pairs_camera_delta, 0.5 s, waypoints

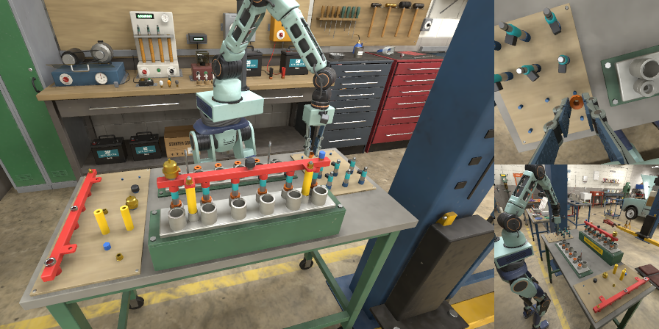R 257 -57 1014, -3 85 53, -97 12 -23, 25. Base. Camera 567, 3 -84 -54

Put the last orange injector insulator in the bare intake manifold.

position x=-111 y=-4 z=-20 rotation rx=+0.2 ry=-0.2 rz=+0.4 grip=-6
